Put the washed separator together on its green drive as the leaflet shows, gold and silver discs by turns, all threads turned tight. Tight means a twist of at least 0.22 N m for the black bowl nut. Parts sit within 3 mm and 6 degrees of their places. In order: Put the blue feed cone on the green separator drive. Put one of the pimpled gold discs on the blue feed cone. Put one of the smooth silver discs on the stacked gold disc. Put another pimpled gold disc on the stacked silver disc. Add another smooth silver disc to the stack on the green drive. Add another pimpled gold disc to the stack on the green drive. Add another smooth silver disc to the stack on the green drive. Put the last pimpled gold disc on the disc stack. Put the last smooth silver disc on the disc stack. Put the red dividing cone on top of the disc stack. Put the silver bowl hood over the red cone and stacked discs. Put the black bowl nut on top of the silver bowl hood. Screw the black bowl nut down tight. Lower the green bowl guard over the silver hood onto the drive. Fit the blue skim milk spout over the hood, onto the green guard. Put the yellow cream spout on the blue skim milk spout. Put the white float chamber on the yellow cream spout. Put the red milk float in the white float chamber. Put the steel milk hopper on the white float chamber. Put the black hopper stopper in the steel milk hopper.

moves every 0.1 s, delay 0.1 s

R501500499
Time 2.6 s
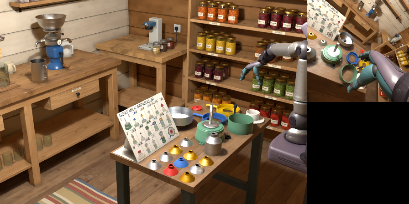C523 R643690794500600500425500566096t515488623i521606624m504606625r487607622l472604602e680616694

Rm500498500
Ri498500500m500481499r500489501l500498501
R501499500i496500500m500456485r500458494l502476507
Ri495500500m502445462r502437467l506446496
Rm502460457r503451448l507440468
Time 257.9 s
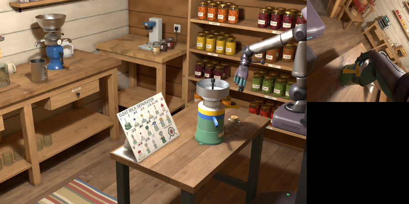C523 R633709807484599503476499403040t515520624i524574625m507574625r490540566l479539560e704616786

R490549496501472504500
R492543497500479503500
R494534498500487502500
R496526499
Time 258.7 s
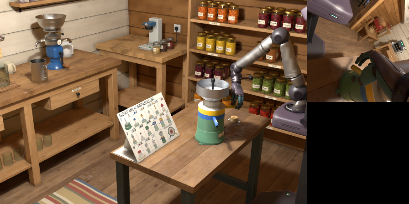C523 R628735805480598496516499401040t515520624i524574625m507574625r490540566l479539560e680623795

hold
R501500503
R501500505
R501500506
R501500505
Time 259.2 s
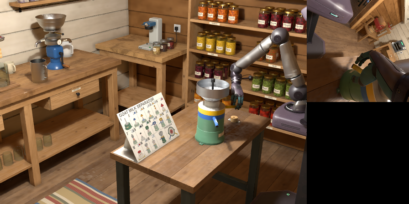C523 R628735806480598496516499401040t515520624i524574625m507574625r490540566l479539560e680623796

R501499504
R500499503
R500499503
hold
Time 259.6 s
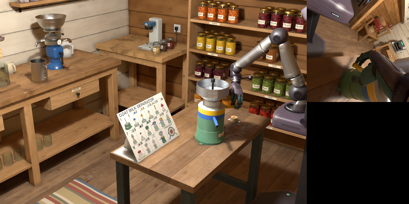C523 R627735807480598496516499401040t515520624i524574625m507574625r490540566l479539560e679624797

hold
Rm499499500
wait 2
R504488496
R508476493
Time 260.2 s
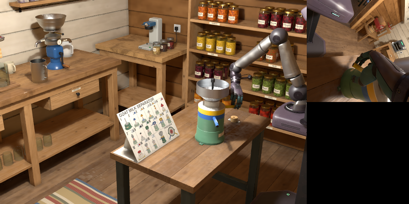C523 R627735808480598496516499401040t515520624i524574625m506574625r490540566l479539560e679624797

R514460494
R518451499m501500500
R522446503
R523448505
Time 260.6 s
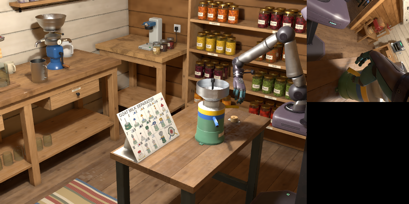C523 R631723806479598496516500401040t515520624i524574625m506574625r490540566l479539560e689619792

R520457504
R516469504
R509483502
hold
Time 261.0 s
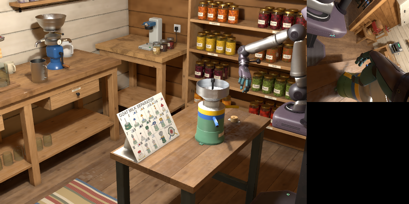C523 R638707808479598496516500401039t515520624i524574625m507574625r490540566l479539560e701616787

hold
hold
hold
hold
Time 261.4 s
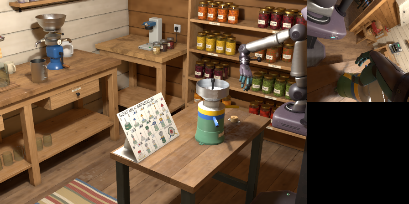C523 R639705808480598496516499401039t515519624i524574625m507574625r490540566l479539560e702616787

hold
hold
hold
hold
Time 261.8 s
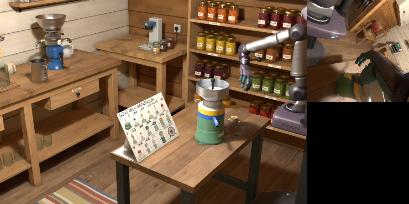C523 R639705808480598496516499401039t515519624i524574625m507574625r490540566l479539560e702616787

hold
hold
hold
hold
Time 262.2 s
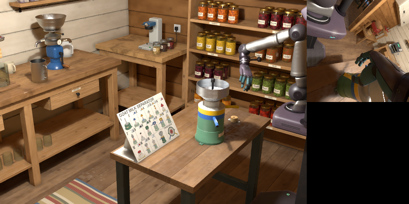C523 R639705808480598496516499401039t515519624i524574625m507574625r490540566l479539560e702616787

done
